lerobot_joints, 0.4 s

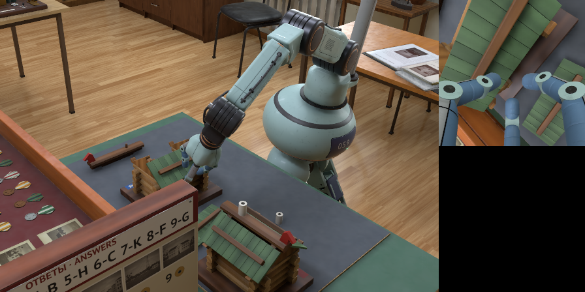R joints 78 55 60 -22 72 -72, -11 -642 152, -50 1 -87, 87 3 -50, 29, tips 0 -23 147, 19 12 146, -19 12 146. Torso joints 272. Base. Camera 888 -1419 965, -61 60 -53, 69 72 2
{"j1.pos": 78.5, "j2.pos": 55.2, "j3.pos": 59.7, "j4.pos": -22.4, "j5.pos": 71.7, "j6.pos": -71.8, "grip.pos": 20, "thumb_x.pos": 0.0, "thumb_y.pos": -23.1, "thumb_z.pos": 146.6, "index_x.pos": 19.0, "index_y.pos": 11.5, "index_z.pos": 146.2, "middle_x.pos": -18.9, "middle_y.pos": 11.6, "middle_z.pos": 146.2, "t1.pos": 272.1, "forward.pos": 0.0, "left.pos": 0.0, "turn_left.pos": 0.0}

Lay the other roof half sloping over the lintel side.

{"j1.pos": 81.2, "j2.pos": 61.0, "j3.pos": 55.5, "j4.pos": 2.1, "j5.pos": 63.2, "j6.pos": -89.6, "grip.pos": 21, "thumb_x.pos": 0.0, "thumb_y.pos": -22.9, "thumb_z.pos": 146.4, "index_x.pos": 19.7, "index_y.pos": 11.4, "index_z.pos": 146.2, "middle_x.pos": -19.9, "middle_y.pos": 11.6, "middle_z.pos": 146.2, "t1.pos": 272.1, "forward.pos": 0.0, "left.pos": 0.0, "turn_left.pos": 0.0}
